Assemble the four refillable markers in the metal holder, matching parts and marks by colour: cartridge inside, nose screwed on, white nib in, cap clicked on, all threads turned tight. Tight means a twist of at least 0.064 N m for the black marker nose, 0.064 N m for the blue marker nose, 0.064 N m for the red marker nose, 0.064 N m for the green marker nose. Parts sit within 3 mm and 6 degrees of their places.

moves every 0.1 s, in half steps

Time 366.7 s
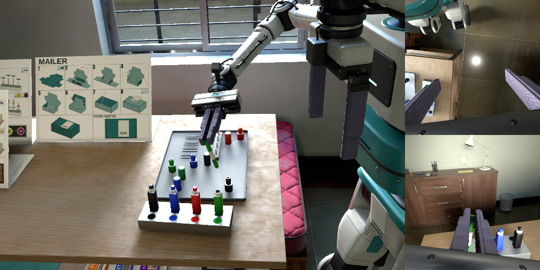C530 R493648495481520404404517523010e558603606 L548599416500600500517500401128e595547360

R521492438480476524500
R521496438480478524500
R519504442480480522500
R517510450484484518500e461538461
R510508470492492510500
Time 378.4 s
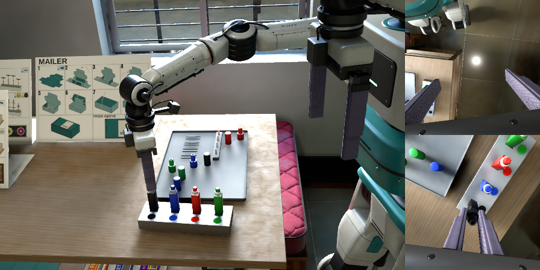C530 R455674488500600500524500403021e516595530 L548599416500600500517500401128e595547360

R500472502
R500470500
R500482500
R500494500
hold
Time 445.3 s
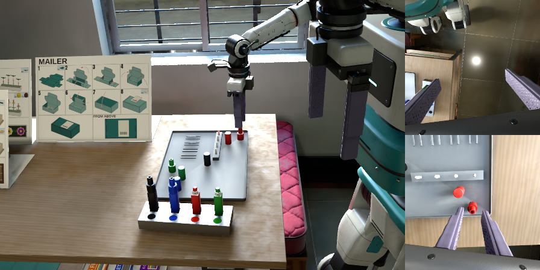C530 R518686584500600500527500596035e584599614 L548599416500600500517500401128e596547360

R500504500
R500522500500502500500
R502540498
R500546498
R500542500
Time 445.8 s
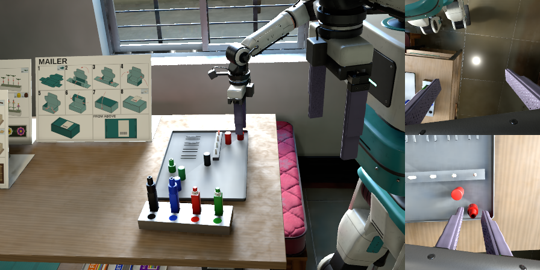C530 R518693584500600500528500596035e581599614 L548599416500600500517500401128e596547360

R500532502
R500522500
R500510500
hold
hold
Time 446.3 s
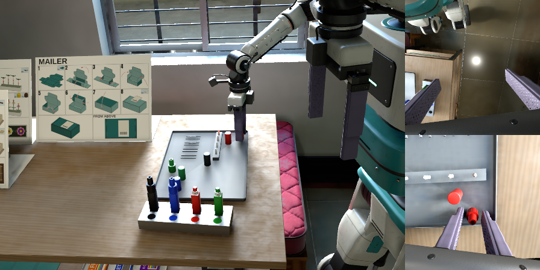C530 R518698584500600500528500596035e579598614 L548599416500600500517500401128e596547360

R500500500500500500465
hold
hold
hold
hold
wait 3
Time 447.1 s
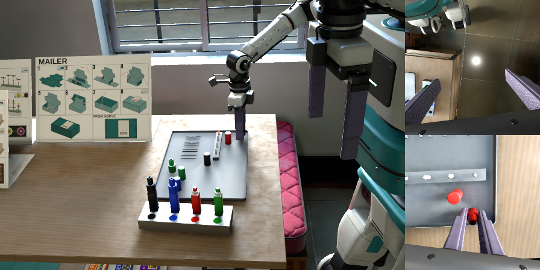C530 R518698584500600500528500596021e579598614 L548599416500600500517500401128e596547360

R498470496
R496440488498496500500
R488432468500488498500
R481438446500480498500
R475446428500472498500
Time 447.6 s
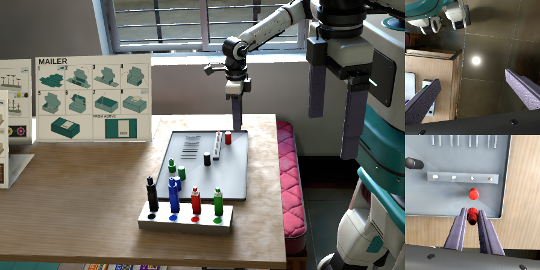C530 R515683575500600500517500598021e578597613 L548599416500600500517500401128e596547360

R471454418500468500500
R469462412500468500500
R467468409498468500500
R467472407498466500500
R467474407498464500500
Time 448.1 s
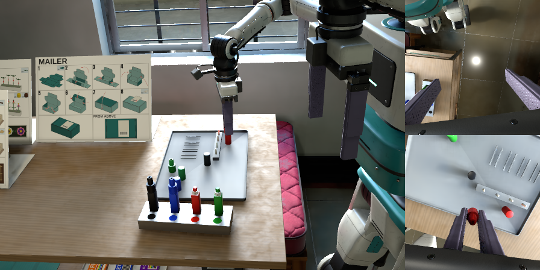C530 R507674550501600500485500599021e558591606 L548599416500600500517500401128e596547360

R467476407500464500500
R467480407500466500500
R467482407498466500500
R467484407498466500500e435480435
R467484407498466502500e439480429
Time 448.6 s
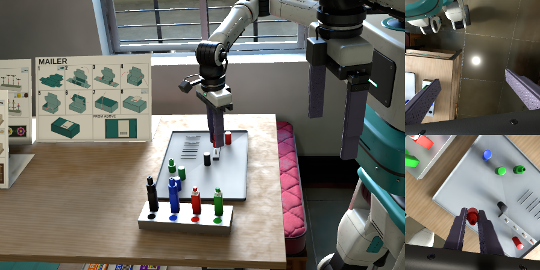C530 R498668525501600501453500588021e537585589 L548599416500600500517500401128e596547360

R467486407498464502500
R467490407498464500500
R467492407500466500500
R469494410500468502500
R469496414498468502500
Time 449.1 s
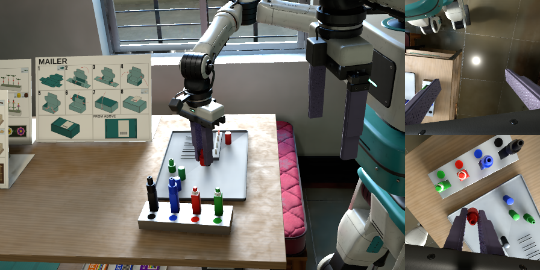C530 R489666499501600501427500568021e523584567 L548599416500600500517500401128e596547360

R473500426498472502500
R477504436498476502500
R479510446500478502500
R485514456500482500500
R490510474
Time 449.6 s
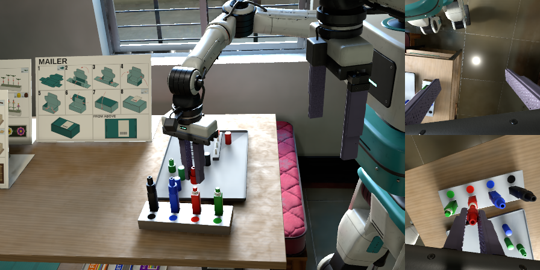C530 R484668484501600501414500552021e517587550 L548599416500600500517500401128e596547360

R496504492498498502500
hold
hold
R500508502
R502516504
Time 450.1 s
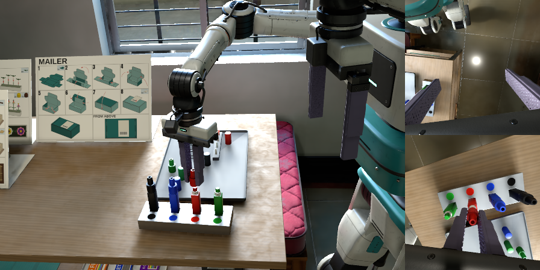C530 R484670484500600500414500552021e517588549 L548599416500600500517500401128e596547360

R502520504
R500520502
R498520500
R500518500
R500510500
